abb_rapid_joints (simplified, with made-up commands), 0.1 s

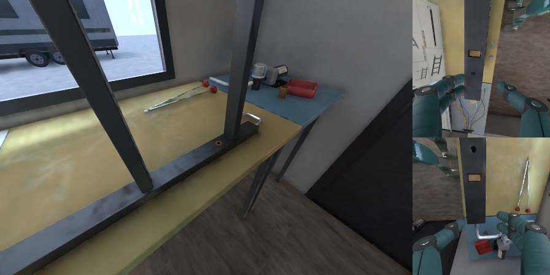R joints 76 98 -35 120 110 -106 47, 352 -356 345, 8 -6 -99, 100 1 8, 55, tips 0 -37 145, 12 35 147, -12 35 146. L joints 64 112 -33 113 111 -98 28, 347 441 346, 8 6 -100, -100 0 -8, 55, tips 0 36 146, 12 -35 146, -12 -35 146. Torso joints 472. Base. Head -40 40. Camera 173 -54 253, 59 -49 -64, -64 -77 0
T_ROB_R: MoveAbsJ [76.3,98.1,-35.4,120.2,109.7,-105.5,46.7], v10, fine, tool0;
T_ROB_R: g_MoveTo 55.3;
T_ROB_R: Set_thumb [0.0,-37.0,144.9];
T_ROB_R: Set_index [11.5,35.3,146.6];
T_ROB_R: Set_middle [-11.5,35.4,146.3];
T_ROB_L: MoveAbsJ [63.7,111.8,-32.7,112.7,111.2,-98.0,27.6], v10, fine, tool0;
T_ROB_L: g_MoveTo 54.8;
T_ROB_L: Set_thumb [0.0,36.4,145.7];
T_ROB_L: Set_index [11.5,-35.5,146.4];
T_ROB_L: Set_middle [-11.5,-35.5,146.4];
Set_torso [472.3];
Set_base [0.0,0.0,0.0];
Set_head [-40.0,40.0];

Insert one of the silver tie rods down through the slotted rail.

T_ROB_R: MoveAbsJ [76.2,98.2,-35.4,120.2,109.7,-105.4,46.5], v80, fine, tool0;
T_ROB_R: g_MoveTo 56.4;
T_ROB_R: Set_thumb [0.0,-37.3,145.0];
T_ROB_R: Set_index [11.5,36.1,146.6];
T_ROB_R: Set_middle [-11.5,36.2,146.3];
T_ROB_L: MoveAbsJ [63.8,111.6,-32.6,112.7,111.1,-98.2,27.8], v100, fine, tool0;
T_ROB_L: g_MoveTo 55.2;
T_ROB_L: Set_thumb [0.0,36.4,145.8];
T_ROB_L: Set_index [11.5,-35.8,146.4];
T_ROB_L: Set_middle [-11.5,-35.8,146.5];
Set_base [-2.7,-21.8,1.4];
